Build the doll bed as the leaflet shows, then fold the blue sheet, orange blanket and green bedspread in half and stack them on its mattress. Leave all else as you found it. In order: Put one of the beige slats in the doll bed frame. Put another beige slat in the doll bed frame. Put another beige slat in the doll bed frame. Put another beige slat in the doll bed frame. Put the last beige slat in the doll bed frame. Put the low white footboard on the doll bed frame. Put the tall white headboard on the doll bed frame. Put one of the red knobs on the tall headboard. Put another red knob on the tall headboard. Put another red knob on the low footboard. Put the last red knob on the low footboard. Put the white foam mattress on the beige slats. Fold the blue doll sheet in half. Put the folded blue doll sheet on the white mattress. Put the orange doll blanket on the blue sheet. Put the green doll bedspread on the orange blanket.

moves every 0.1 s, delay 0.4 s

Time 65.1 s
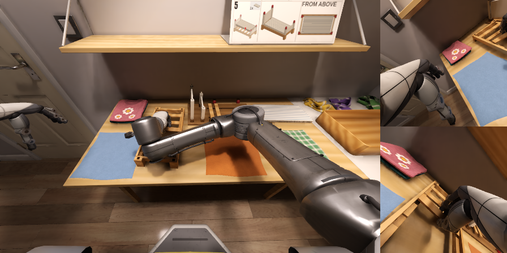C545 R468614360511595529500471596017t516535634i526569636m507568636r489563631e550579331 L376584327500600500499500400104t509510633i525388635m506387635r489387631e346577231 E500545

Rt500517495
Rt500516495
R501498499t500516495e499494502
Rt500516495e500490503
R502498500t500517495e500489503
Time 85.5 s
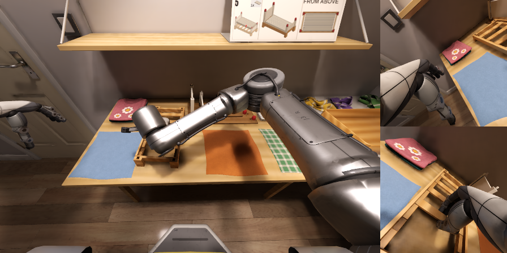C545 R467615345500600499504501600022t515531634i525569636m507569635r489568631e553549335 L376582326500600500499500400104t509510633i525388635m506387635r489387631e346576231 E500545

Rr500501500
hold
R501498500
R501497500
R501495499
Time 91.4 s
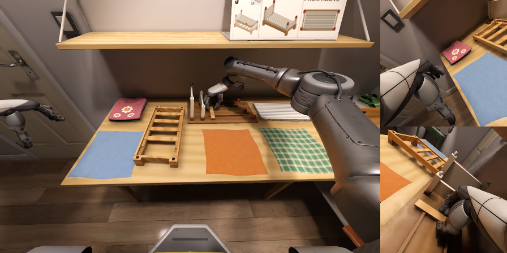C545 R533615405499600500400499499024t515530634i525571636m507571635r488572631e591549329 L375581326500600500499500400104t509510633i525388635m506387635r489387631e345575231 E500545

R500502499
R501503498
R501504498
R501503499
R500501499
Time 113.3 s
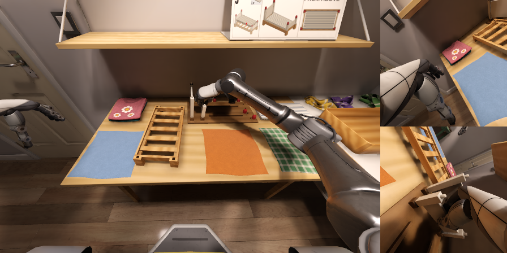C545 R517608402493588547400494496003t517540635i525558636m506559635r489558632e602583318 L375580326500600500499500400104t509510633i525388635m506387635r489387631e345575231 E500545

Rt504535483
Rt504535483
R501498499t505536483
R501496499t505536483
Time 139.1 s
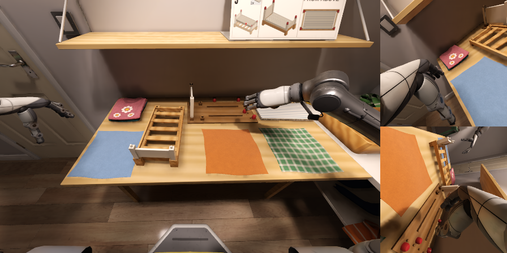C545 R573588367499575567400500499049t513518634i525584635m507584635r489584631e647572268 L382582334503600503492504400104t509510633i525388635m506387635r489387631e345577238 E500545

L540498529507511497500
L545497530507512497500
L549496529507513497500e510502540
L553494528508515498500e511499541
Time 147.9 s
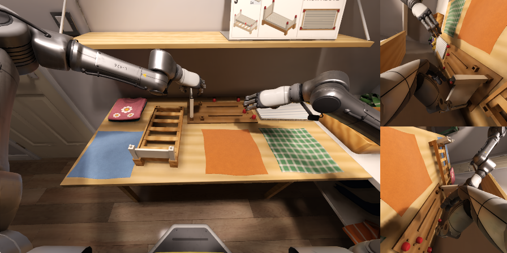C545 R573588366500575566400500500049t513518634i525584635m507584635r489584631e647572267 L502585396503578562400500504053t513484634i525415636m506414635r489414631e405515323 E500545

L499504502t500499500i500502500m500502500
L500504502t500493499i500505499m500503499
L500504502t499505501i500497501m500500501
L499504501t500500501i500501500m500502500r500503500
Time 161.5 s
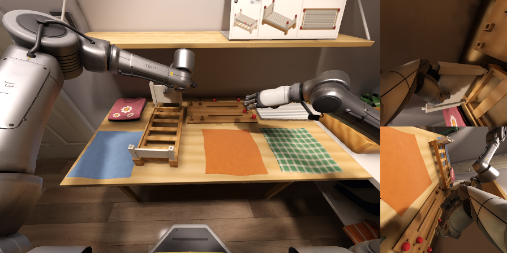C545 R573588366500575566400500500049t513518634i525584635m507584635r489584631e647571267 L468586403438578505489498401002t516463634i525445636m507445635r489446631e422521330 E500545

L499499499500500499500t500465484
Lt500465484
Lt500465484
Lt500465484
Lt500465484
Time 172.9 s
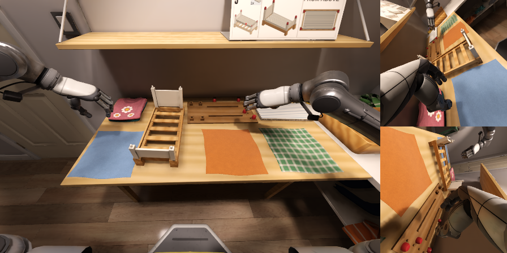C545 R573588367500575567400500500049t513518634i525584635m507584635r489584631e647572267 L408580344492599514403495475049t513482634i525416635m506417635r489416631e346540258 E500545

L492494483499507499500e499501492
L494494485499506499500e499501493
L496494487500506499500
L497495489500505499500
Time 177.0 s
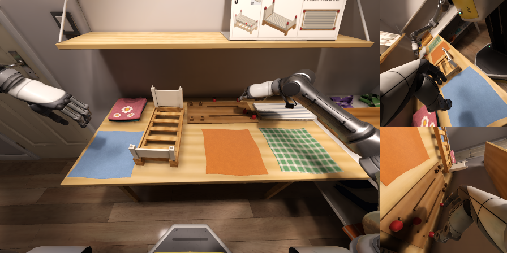C545 R578599399506576564401500510047t512508634i517595635m507547581r489544572e634580289 L401575330500599514400500500049t513482634i525416635m506417635r489416631e344540247 E500545

R501508517501502500500t500503500i499496500
R501508517500502500500i499496500
R501508517500502500500i500497500
R501508518500502500500t500503500i500497500
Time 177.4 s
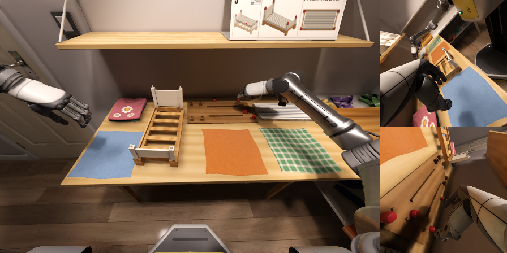C545 R580603409509576564401500514041t512511634i517589635m507547581r489544572e629582295 L401575330500599514400500500049t513482634i525416635m506417635r489416631e344540247 E500545

R502508518500502500500i500497500
R501507517500502500500t500503500i500496500
R501508516500502500500
R500507516501502500500t500503500i500497500
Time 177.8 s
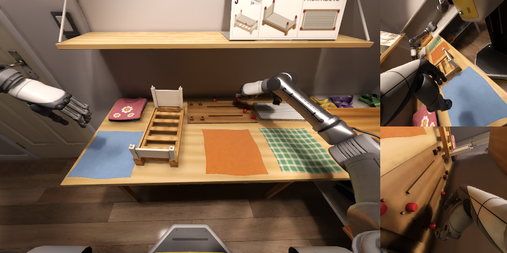C545 R580607417511577563401500517036t512513634i516585635m507547581r489544572e623583301 L401575330500599514400500500049t513482634i525416635m506417635r489416631e344540247 E500545

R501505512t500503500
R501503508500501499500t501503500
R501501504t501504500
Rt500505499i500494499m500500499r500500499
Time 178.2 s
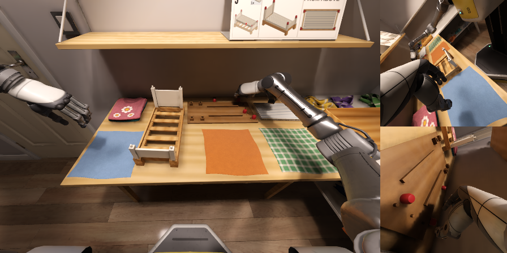C545 R580611425512577563402500519032t513516634i516581635m507547581r489544572e618583306 L401575329500599514400500500049t513482634i525416635m506417635r489416631e344540247 E500545

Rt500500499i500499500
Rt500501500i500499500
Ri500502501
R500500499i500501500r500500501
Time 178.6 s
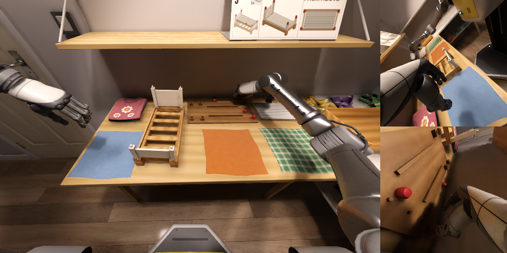C545 R581612427513577562402500520026t514521634i516579635m507547581r489544572e615583308 L401575329500599514400500500049t513482634i525416635m506417635r489416631e344540247 E500545

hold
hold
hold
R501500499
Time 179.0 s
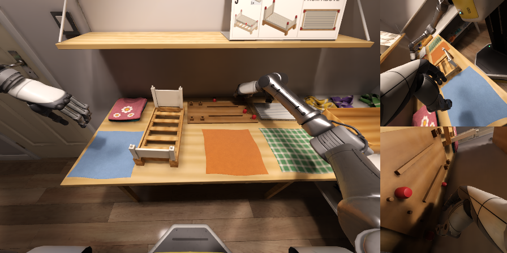C545 R581612427513577562402500520025t514522634i516579636m507547580r489544571e615583308 L401575329500599514400500500049t513482634i525416635m506417635r489416631e344540247 E500545

R503500500
R504500501
R505499501500501500500i500501500
R505499501
R506500501
R506500501
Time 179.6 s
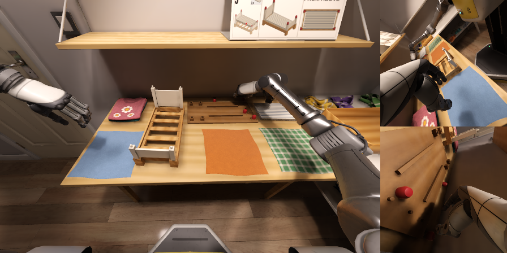C545 R581612428513577562402500520025t514522634i516579635m507547580r489544572e615583309 L401575329500599514400500500049t513482634i525416635m506417635r489416631e344540247 E500545

R505499501500501501500
R505499501
R506500501
R506500501
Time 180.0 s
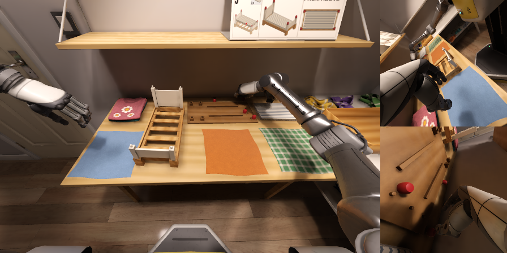C545 R584613428514577562402501521026t514522634i517580635m507547580r489544572e615583309 L401575329500599514400500500049t513482634i525416635m506417635r489416631e344540247 E500545

R505500501501501500500
R505500502
R505501502
R505500502
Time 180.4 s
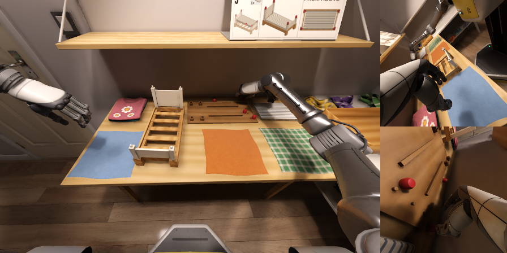C545 R586613429514577562402500522026t514522634i517580635m507547580r489544572e615582309 L401575329500599514400500500049t513482634i525416635m506417635r489416631e344540247 E500545

R505500501500501500500
R505501501
R505502501
R503502502
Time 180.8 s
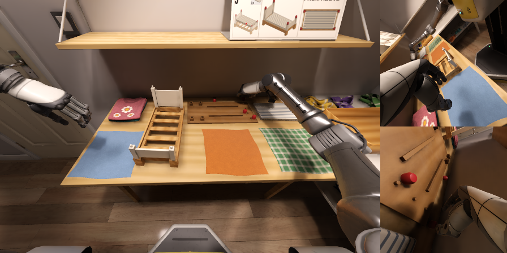C545 R588614431514577562403500523026t514522634i517580635m507547580r489544572e614582310 L401575329500599514400500500049t513482634i525416635m506417635r489416631e344540247 E500545

R502503502
R502504501
R502504501
R502504502
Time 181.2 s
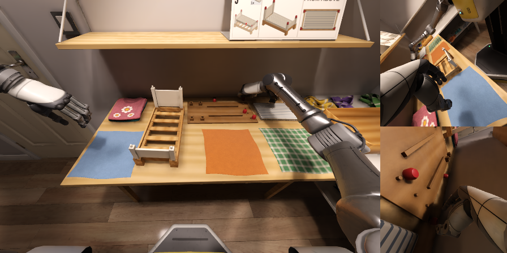C545 R590614432515577562403500524026t514522634i517580635m507547580r489544572e613582311 L401575329500599514400500500049t513482634i525416635m506417635r489416631e344540247 E500545

R501504502
R501503501
R501503501
R501504502
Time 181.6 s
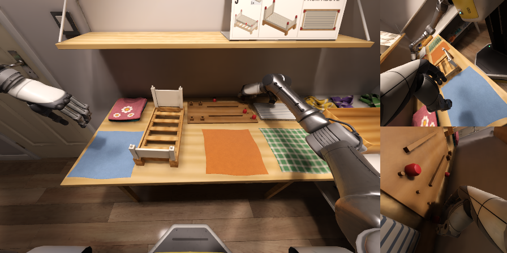C545 R591617433515577562403500524026t514522634i517580635m507547580r489544572e612582311 L401575329500599514400500500049t513482634i525416635m506417635r489416631e344540247 E500545

R501504502
R501504501
R500503501
R501502501
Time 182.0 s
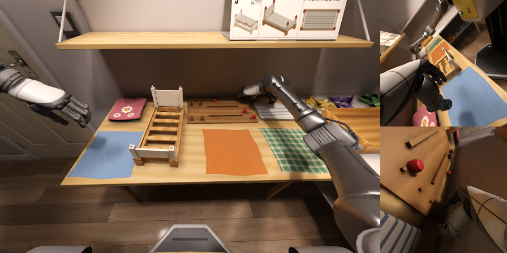C545 R591619434515577562403500524026t514522634i517580635m507547580r489544572e610582313 L401575329500599514400500500049t513482634i525416635m506417635r489416631e344540247 E500545

hold
hold
hold
hold
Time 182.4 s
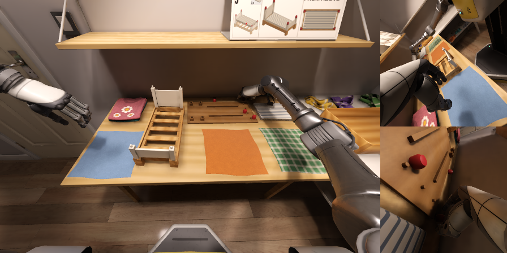C545 R591621435515577562403500524026t514522634i517580635m507547580r489544572e609583313 L401575329500599514400500500049t513482634i525416635m506417635r489416631e344540247 E500545

hold
R501499498
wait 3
Rt501504500i500496500
R501498498t501505500
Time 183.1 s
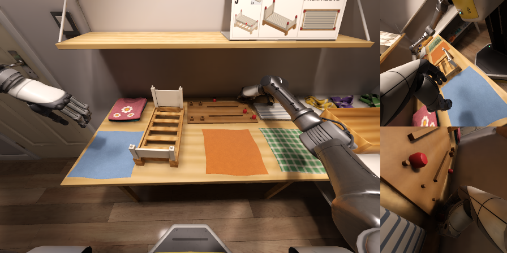C545 R591621435515577562403500524026t514522634i517580635m507547580r489544572e609583313 L401575329500599514400500500049t513482634i525416635m506417635r489416631e344540247 E500545

Ri500496500
Rt501504500i500496500
R500499499t501503500i500496500
Rt501503500i500495500
Rt501503500i500495500
Rt501503500i500495500
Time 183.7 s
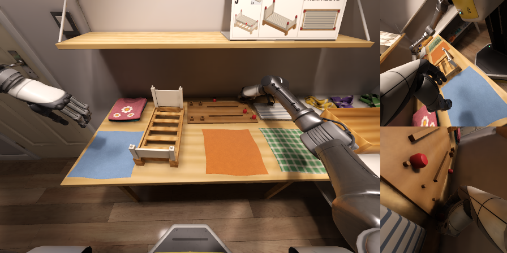C545 R592621435515577562403500524019t515526634i517577635m507547580r489544572e609583313 L401575329500599514400500500049t513482634i525416635m506417635r489416631e344540247 E500545

Rt501503500i500495500
Rt501503500i500495500
Rt501503500i500495500
Rt500504500i500495500
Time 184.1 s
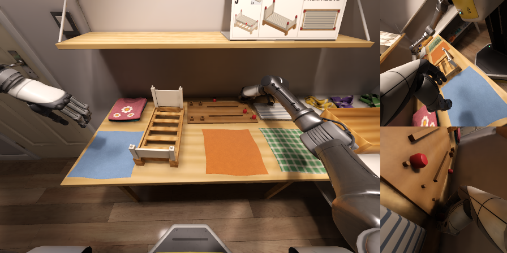C545 R592621435515577562403500524013t515530634i517571636m507547580r489544572e609583313 L401575329500599514400500500049t513482634i525416635m506417635r489416631e344540247 E500545

Rt500501500i500497499
Rt500506498i501493497m500500498r500500498
Rt501510497i502490496m500500496r500500497
Rt501511497r500500497
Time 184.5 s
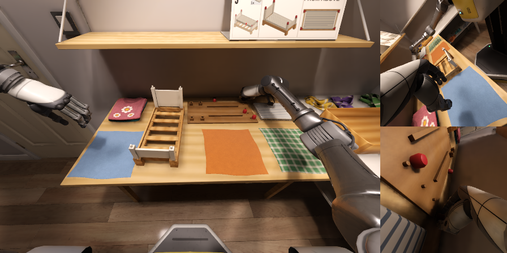C545 R591621435515577562403500524008t516532634i517567636m507547580r489544572e609583313 L401575329500599514400500500049t513482634i525416635m506417635r489416631e344540247 E500545

Rt501511497m500500497r500500497
Rt501511497m500500497r500500497
Rt501511497i501491497m500500497r500500497
Rt501511497i501490497m500500497r500500497
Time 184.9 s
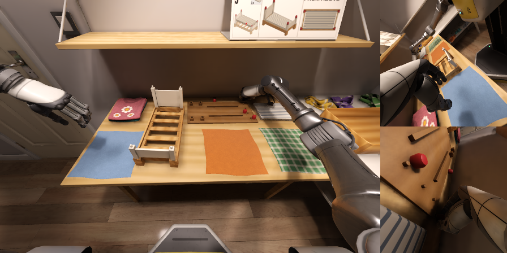C545 R592621435515577562403500524007t516533634i517564635m507547577r489544569e609583313 L401575329500599514400500500049t513482634i525416635m506417635r489416631e344540247 E500545

Rt501511497m500500497r500501497
Rt501511497m500500497r500501497
Rt501511497m500500497r500501497
hold
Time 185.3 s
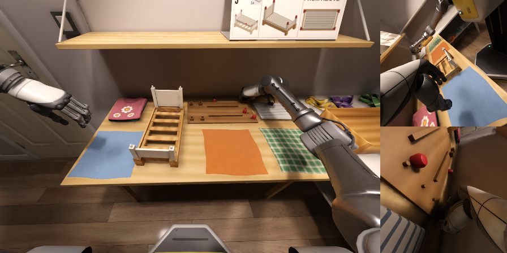C545 R592621435515577562403500524007t516533634i517565635m507547574r489544566e609583313 L401575329500599514400500500049t513482634i525416635m506417635r489416631e344540247 E500545

Rt501511497m500501498r500501498
R500496498t501511497m500501498
R499493497t501511497r500501499
R498488496t501511497r500501499
R495483494499501500500t501511497
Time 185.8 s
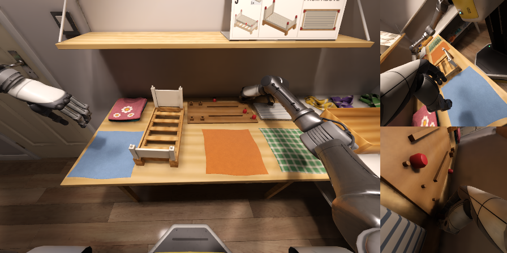C545 R592621435515577562403500524007t516534634i517565635m507547570r489545562e609583313 L401575329500599514400500500049t513482634i525416635m506417635r489416631e344540247 E500545

R490480491t501511497
R484480488500501500500t501511497
R477480485500502500500t501511497
R470481482500503500500t501511497
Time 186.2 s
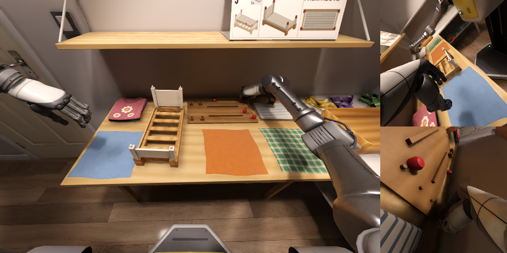C545 R591617434515577562403500524007t516534634i517565635m507548568r489546560e611582312 L401575329500599514400500500049t513482634i525416635m506417635r489416631e344540247 E500545

R467481480500503501500t501511497
R465481480500503501500t501511497
R465481480500503500500t501511497
R465482479500503500500t501511497
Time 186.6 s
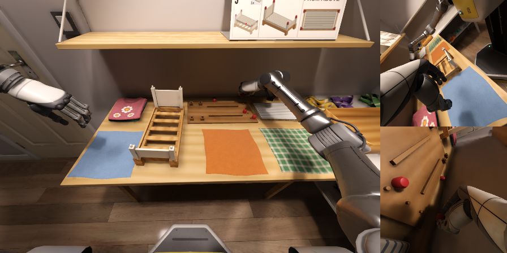C545 R582608429517577561404501527007t516534634i517565635m507548568r489547560e615582309 L401575329500599514400500500049t513482634i525416635m506417635r489416631e344540247 E500545

R465481479500503501500t501511497
R465481480500504500500t500511497
R466481480500504500500t500511497
R465481480500503500500t500511497
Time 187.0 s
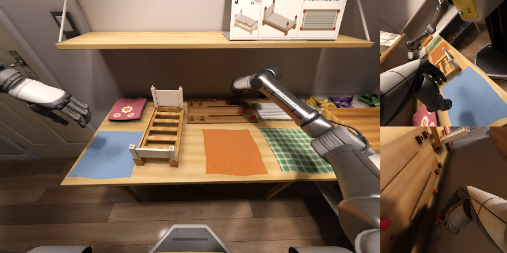C545 R567600420520577560405500532007t516534634i517565635m507548568r489547560e616584308 L401575329500599514400500500049t513482634i525416635m506417635r489416631e344540247 E500545

R465482480500503500500t500511497
R465482481500503500500t500511497
R463484483500503500500t500511497
R461485485500503500500t500511497
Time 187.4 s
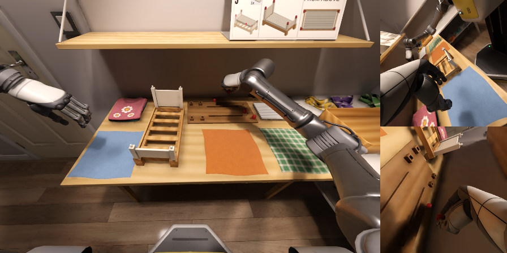C545 R551592412524577559407500537007t516534634i517565635m507548568r489547560e612584311 L401575329500599514400500500049t513482634i525416635m506417635r489416631e344540247 E500545

R460487486500503500500t500511497
R460486486500503501500t500511497
R461487486500503501500t500511497
R460487486500503500500t500511497
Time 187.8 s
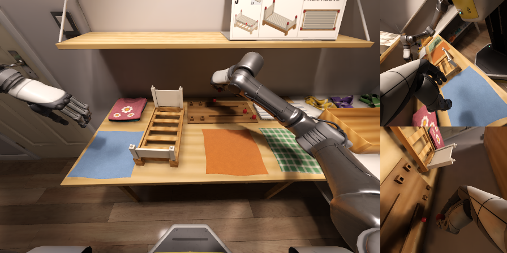C545 R535585404527577558409500542007t516534634i517565635m507548568r489547560e603583317 L401575329500599514400500500049t513482634i525416635m506417635r489416631e344540247 E500545

R460488487500503500500t500511497
R460487487500503500500t500511497
R460488487500503500500t500511497
R461488488500503500500t500511497
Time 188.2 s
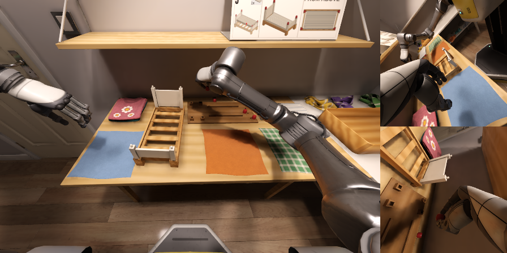C545 R517580398529577556411500546007t516534634i517565635m507548568r489547560e590581324 L401575329500599514400500500049t513482634i525416635m506417635r489416631e344540247 E500545

R462490491500503500500t500511497
R464492495500502500500t500511497
R466495499t500511497
R468498503t500511497
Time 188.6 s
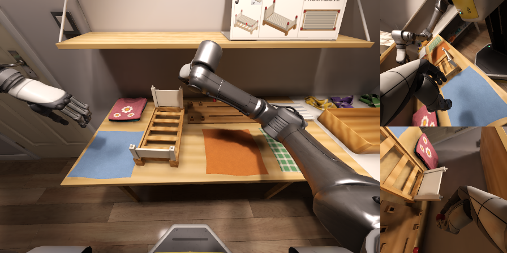C545 R499575393532577555414500550007t516534634i517565635m507548568r489547560e574577330 L401575329500599514400500500049t513482634i525416635m506417635r489416631e345540247 E500545

R468499505501501501500t500511497
R469499506t500511497
R469499506t500511497
R470500506500500500500t500511497
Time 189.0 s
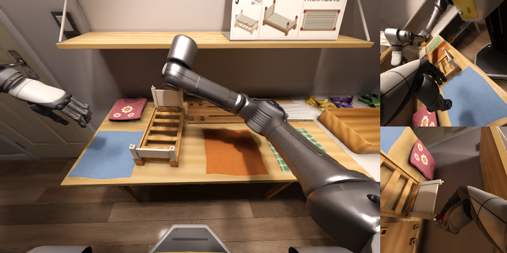C545 R483572392534577554415501553007t516534634i517565635m507548568r489547560e560573333 L401575329500599514400500500049t513482634i525416635m506417635r489416631e345540247 E500545

R472500506t500511497
R474500506t500511497
R478501506t500511497
R481501505t500511497
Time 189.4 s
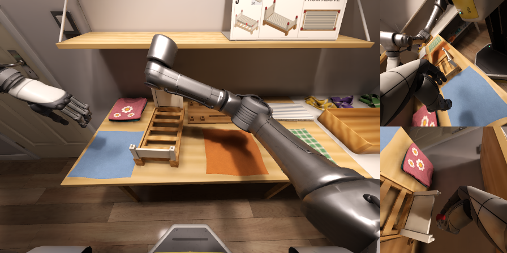C545 R469572396535577553416500554007t516534634i517565635m507548568r489547560e546569333 L401575329500599514400500500049t513482634i525416635m506417635r489416631e345540247 E500545

R485501504t500511497
R487500504t500511497
R490500503t500511497
R493500501t500511497
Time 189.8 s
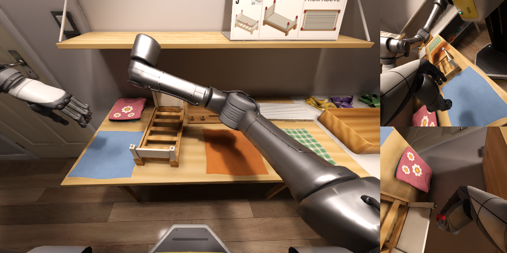C545 R457573399535577553416501554007t516534634i517565635m507548568r489547560e536566331 L401575329500599514400500500049t513482634i525416635m506417635r489416631e345540247 E500545

R497500500t500511497
R500499500t500511497
Rt500511497
Rt500511497
